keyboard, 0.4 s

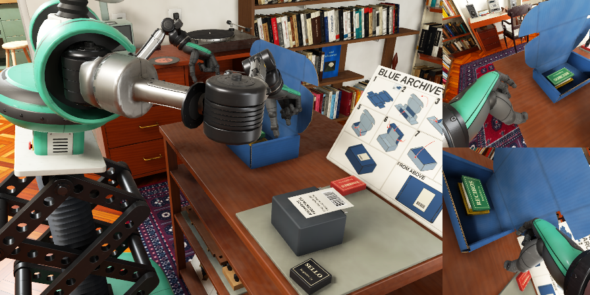R 158 437 968, 18 98 -11, 51 0 86, 47, tips 15 4 124, 15 88 125, 6 44 74, -9 40 66, -21 39 59. L -63 407 1334, 13 88 -46, -96 -1 -28, 44, tips 15 -6 124, 15 -87 126, 6 -43 74, -10 -40 66, -21 -39 60. Base. Camera 1298, -1 46 89, 100 2 0

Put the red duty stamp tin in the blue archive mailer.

R> d45 s55 q16 x1 L> x1
